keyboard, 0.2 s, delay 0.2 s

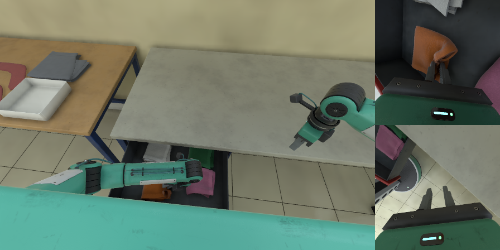R 376 506 284, 0 100 0, 73 0 68, 29. L -99 804 225, -57 82 -4, 82 58 4, 13. Base. Head 6 54. Camera 1470, 0 81 58, 100 0 0

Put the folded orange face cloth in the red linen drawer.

L> d4 r2 l1 z13
